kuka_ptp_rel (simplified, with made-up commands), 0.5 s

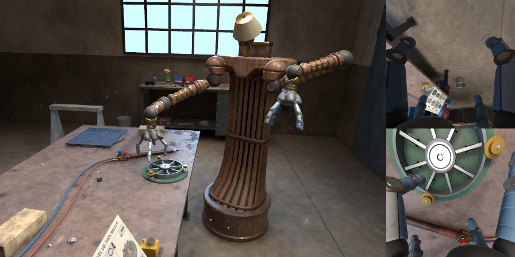R joints 45 65 -79 84 64 -98 89, 761 -291 858, 0 0 -100, 59 -80 0, 146, tips 0 -86 179, 146 0 158, 0 80 179, -143 0 161. L joints 96 117 -84 127 102 -64 -3, 550 480 1163, 32 4 -95, -75 61 -23, 195, tips 0 110 179, 110 0 179, 0 -110 179, -110 0 179. Torso joints 311. Base. Camera 1954 859 1571, -78 -54 -31, -58 82 3

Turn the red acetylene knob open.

R: PTP_REL {A1 4.09, A2 1.27, A3 -0.44, A4 -3.76, A5 1.08, A6 1.88, A7 -11.39}
R: GRIP(111.0)
R: SET_thumb({thumb_x 0.0, thumb_y 12.1, thumb_z 0.0})
R: SET_middle({middle_x 0.0, middle_y -17.8, middle_z 0.0})
